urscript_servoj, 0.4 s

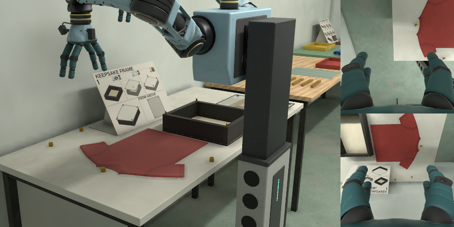R joints 137 -1 -105 67 139 -97 -26, 408 60 1333, 0 0 -100, 0 100 0, 112, tips 19 -66 131, 19 66 131, -19 66 131, -19 -66 131. L joints 42 121 -30 123 -62 91 -76, 303 431 1207, 0 0 -100, 0 -100 0, 112, tips 19 66 131, 19 -66 131, -19 -66 131, -19 66 131. Torso joints 810. Base. Camera -606 1277 1446, 55 -78 -30, -82 -58 0
servoj([2.3995, -0.0177, -1.8243, 1.1624, 2.4257, -1.6968, -0.4452]) # right
rq_move(0) # right
set_thumb([0.019, -0.066, 0.131]) # right
set_index([0.019, 0.066, 0.131]) # right
set_middle([-0.019, 0.066, 0.131]) # right
set_ring([-0.019, -0.066, 0.131]) # right
servoj([0.7390, 2.1165, -0.5282, 2.1408, -1.0860, 1.5856, -1.3270]) # left
rq_move(0) # left
set_thumb([0.019, 0.066, 0.131]) # left
set_index([0.019, -0.066, 0.131]) # left
set_middle([-0.019, -0.066, 0.131]) # left
set_ring([-0.019, 0.066, 0.131]) # left
set_torso([0.810])
set_base([0.000, 0.000, 0.0000])

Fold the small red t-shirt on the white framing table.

servoj([2.3987, -0.0189, -1.8247, 1.1601, 2.4255, -1.6974, -0.4461]) # right
servoj([0.7617, 2.0138, -0.7005, 2.1708, -0.9210, 1.3866, -1.2213]) # left
